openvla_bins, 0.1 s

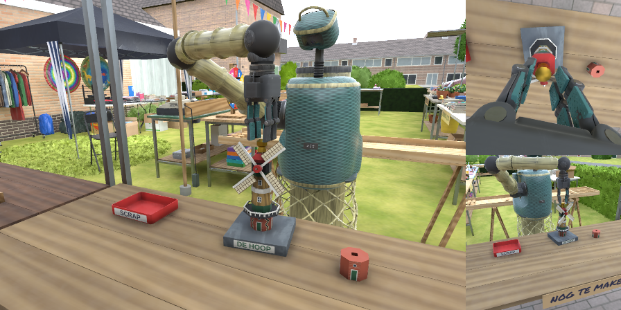R 76 -57 778, 2 97 25, 78 14 -61, 35. Camera 437, -2 -97 -25

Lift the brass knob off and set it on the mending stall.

128 128 128 129 167 138 79
